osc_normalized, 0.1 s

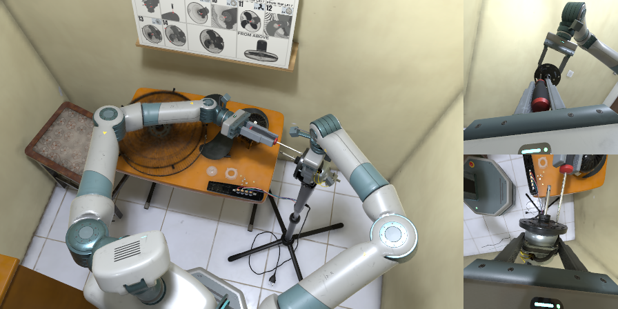R 640 -181 984, 0 -2 -100, 100 -2 0, 81. L 669 -13 983, 1 -100 3, -86 1 51, 30. Base. Camera 37 -262 2259, 36 24 -90, 50 -87 -3

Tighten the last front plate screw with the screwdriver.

[0.000, 0.000, 0.000, 0.000, 0.000, 0.000, -0.12, 0.000, 0.000, 0.000, -0.008, 0.064, -0.006, 0.69, 0.000, 0.000, 0.000]
